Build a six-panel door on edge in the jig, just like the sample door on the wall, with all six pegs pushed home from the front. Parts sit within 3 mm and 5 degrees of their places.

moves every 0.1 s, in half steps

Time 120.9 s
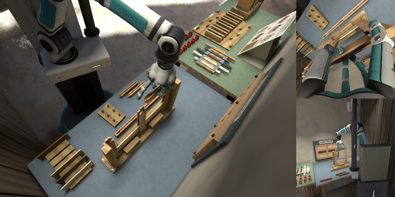C558 R518649356493600496574503433017t500482646i589471645m509512646r491513646l411471645e434559401

R496514501503500501500
R496530501t501515491m502489496
R496536501501500502500
R498530501
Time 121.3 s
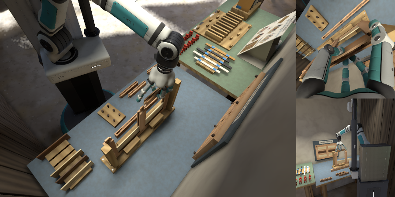C558 R518654356492600497574504433017t500482646i589471645m509512646r491513646l411471645e435560400

R497522502
R497516502
R498510501503500498500
R499506503504500495500
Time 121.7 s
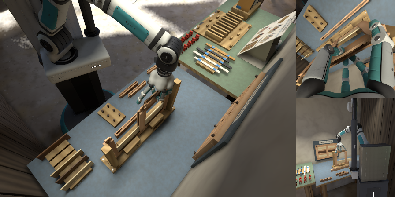C558 R518659357492600498574505433017t500482646i589471645m509512646r491513646l411471645e437561399

R498504501506502494500
R496506501507500493500
R493514497507500493500
R493518497504500495500
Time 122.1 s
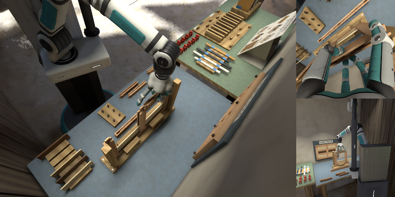C558 R518661357497600502574504433017t500482646i589471645m509512646r491513646l411471645e436560398

R496512498503500498500
hold
hold
hold
hold
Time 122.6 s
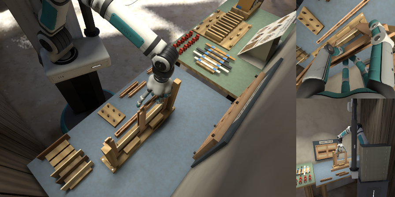C558 R518663356498600504574504433017t500482646i589471645m509512646r491513646l411471645e436561398

R497514502
R498534501
R498558501
R497574502497500499500
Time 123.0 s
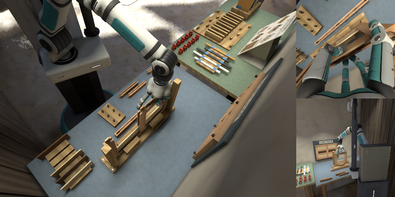C558 R518668356498600504574504433017t500482646i589471645m509512646r491513646l411471645e438562396

R497580502
R497580502
R497576502
R498568501
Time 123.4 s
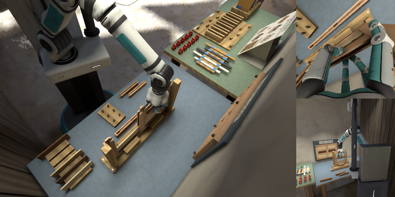C558 R518685356498600503574504433017t500482646i589470645m509512646r491513646l411471645e445567393

R498552501
R496536501
R496522501
R497512502
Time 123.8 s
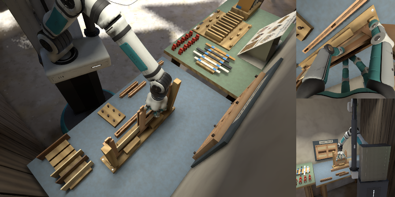C558 R518696356498600503574504433017t500482646i589470645m509512646r491513647l411471645e448570392

R498504501
hold
Rt501515491r496490496
hold
hold
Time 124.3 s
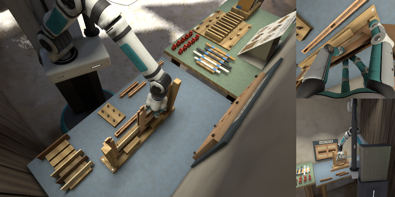C558 R518697356498600503574503433017t500482646i589470645m509512646r490512646l411471645e448570391

Rt500508496m500495498r499496498
R498500501t500500501m500500501r500500501
Rt500499500m501500500
R498498501m501500500r499500500
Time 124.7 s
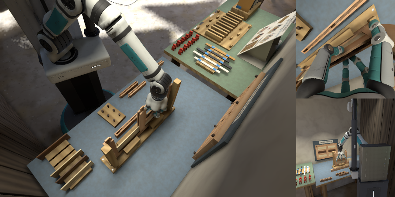C558 R518697356498600503574503433020t500480647i589470645m509514646r490514647l411471645e448571391

R498486501t500500499m501501499r499500499
R498470501t500499499m502501499r499501499
R497444499t500496500i502500499m504504500r496504500l498499499
R497422499t500491500i510497495m506508501r494509500l488496494
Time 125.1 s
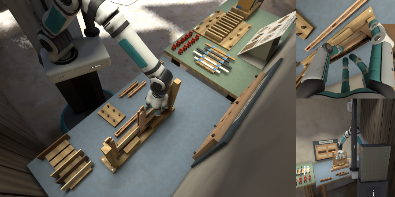C558 R518689356498600502574503433026t500477646i590470644m512516646r488516646l410471645e446568393

R497404499t500489500i515496491m507510501r493510500l484495491
R498392501t500489500i522494485m507510500r493510500l485495490
R498386501t500494500i516496488m505507500l489497492
R498388501t500498500i511497491l491497492
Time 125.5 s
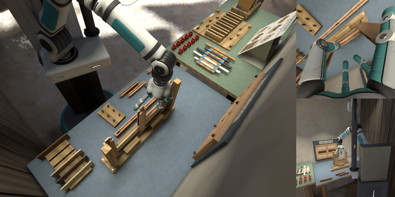C558 R518669356498600502574503433049t500466646i610465632m518525646r481526646l394466635e438562397

R495398503i503499497
R491414511l496499496
R485446527
R476484543
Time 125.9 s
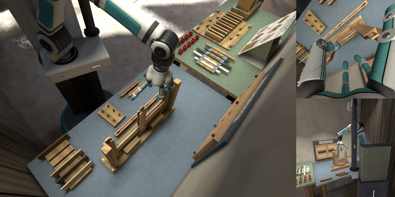C558 R516652360498600502574503433052t500466646i613464629m520527646r480527646l388464629e431558401

R464522558497500499500
R455548569
R448562573499498498500
R449568571
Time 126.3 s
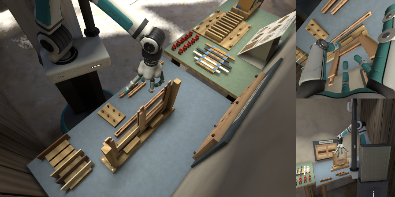C558 R507663374499600501575501433052t500466646i613464629m520527646r480527646l388464629e424554407

R449574568
R451576567
R451576564499500498500
R449576561
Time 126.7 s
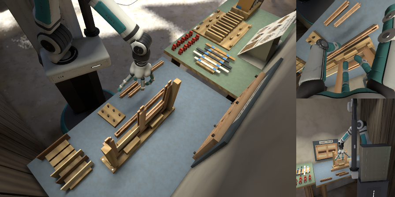C558 R497679388499600500575500433052t500466646i613464629m520527646r480527646l388464629e421553411

R449578561
R451580559
R454582557
R456580556
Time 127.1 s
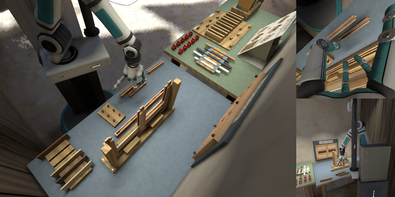C558 R488697401499600500575500433052t500466646i613464629m520527646r480527646l388464629e425554412

R457572551501498497500
R461560543
R470542530502500499500
R479526519
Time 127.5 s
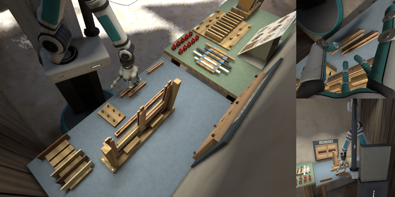C558 R481709409500600500575500434052t500466646i613464629m520527646r480527646l388464629e432556414

R488510508
hold
hold
hold
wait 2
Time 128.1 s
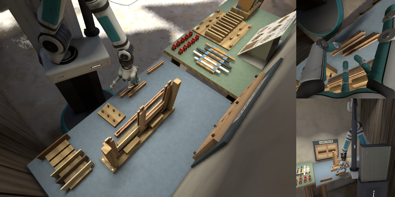C558 R480709410500600500575500434052t500466646i613464629m520527646r480527646l388464629e432556414

hold
R500500500
hold
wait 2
R499514498t500503500m498498500r502498500
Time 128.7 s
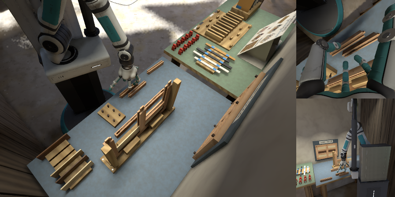C558 R480709410500600500575500434052t500466646i613464629m520527646r480527646l388464629e433557414

R500532500t500506500m496495500r504495500
R500546500t500509500m494492500r506493500
R500550500499500498500t500511500m493491500r506491500
R499548498t500511500m493490500r507491500
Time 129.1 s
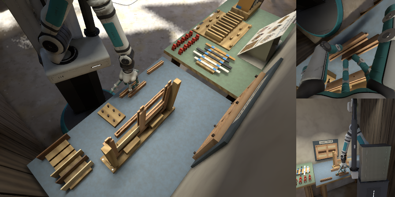C558 R481718410500600500575500434035t500475646i613464629m515521647r485521646l388464629e442561414

R497540499t500511500m493490500r507490500
R498528501t500507500m497495500r504494500
R498520501t500504498i499500501m498497498r502498498l501500501
Rt500506495i495501504m498495496r501496496l503501503
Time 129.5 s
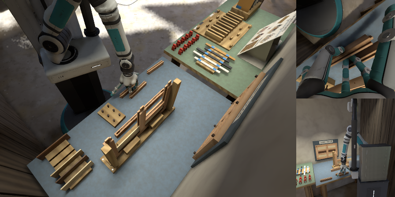C558 R481725410501600500575499434019t500482648i613464629m509514647r490514647l388464629e448565413

R497508499t500508495i494502505l505501504
Rt500511495i494502505m498494498r503494498l506502505
Rt500512495i494502505m498494498r503494498l506502505
Rt500511495i494502505m498492497r503492497l506502505
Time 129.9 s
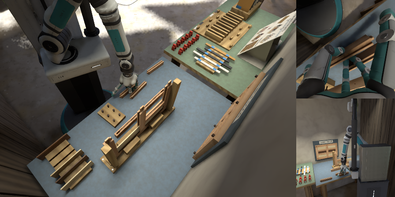C558 R481725410501600500575499434017t500483646i606466635m508514646r491514646l393465634e449566413

Rt500512494i494502504m497491496r503491496l506502504
R499496498t500513493i494502504m497490495l506502504
R497486499i493502504m497489495r503490495l506502504
R497468499t500514493i493502504l507502504
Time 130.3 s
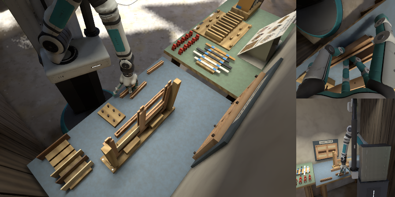C558 R481724410501600500575500434017t500483646i599468640m508514646r491514646l400468639e448565413

R497454499i493502504l507502504
R497454499t500514492i494502503m498489495l507502504
R498462501i495502503l505502503
R500476500
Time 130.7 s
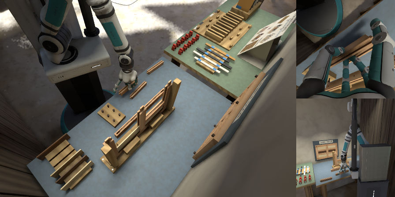C558 R480716410501600500575499434017t500483647i591470644m508514646r491514646l408470644e439560414

hold
Rr502489495l502500501
hold
R499498498
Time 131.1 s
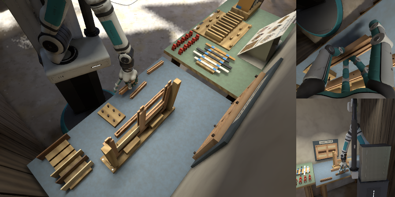C558 R481715410501600500575500434017t500483647i590471645m508514646r491514646l410471645e438559414

R502492492m499488495r502489495
R508482483
R515468466500502500500
R522454449501502502500
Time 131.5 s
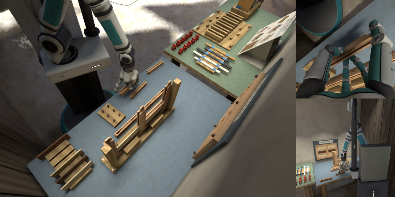C558 R483711406501600500575500433017t500483647i590471645m509513646r491513646l411471645e436558413

R524440436
R522432425m500489495r501489495
R515426422500502500500
R508424422501502502500
